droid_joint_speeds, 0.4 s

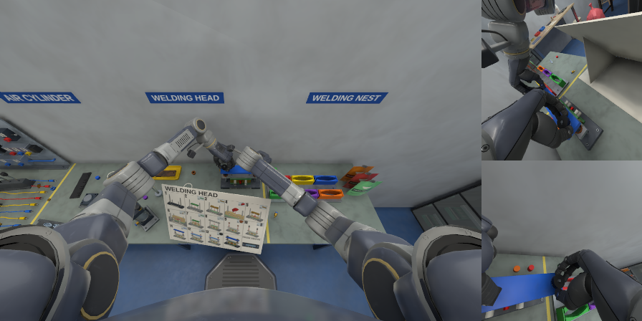R joints 9 33 -58 76 -9 -89 81, 531 -80 169, 0 0 -100, 82 -57 0, 18, tips 10 30 123, 26 65 125, 5 60 124, -10 40 58, -22 40 53. L joints 18 58 -69 42 91 -80 -95, 531 80 169, 0 0 -100, 34 94 0, 20, tips 20 -28 124, 24 -62 125, 6 -64 125, -9 -40 58, -21 -40 53. Torso joints 770. Base. Head 0 54. Camera 105 0 821, 58 0 -81, 0 -100 0

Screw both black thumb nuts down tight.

[0.01, -0.01, -0.01, 0.02, -0.01, -0.01, 0.00, 0.72, -0.001, -0.025, 0.002, 0.002, 0.022, 0.000, -0.001, 0.022, 0.003, 0.000, 0.000, 0.003, 0.001, -0.001, 0.002, 0.01, -0.01, 0.00, 0.03, -0.01, 0.00, 0.01, 0.69, 0.000, 0.021, 0.001, 0.001, -0.019, 0.000, 0.001, -0.017, 0.001, 0.000, 0.000, 0.002, 0.000, 0.000, 0.004, 0.000, 0.000, 0.000, 0.000, 0.00, 0.00]
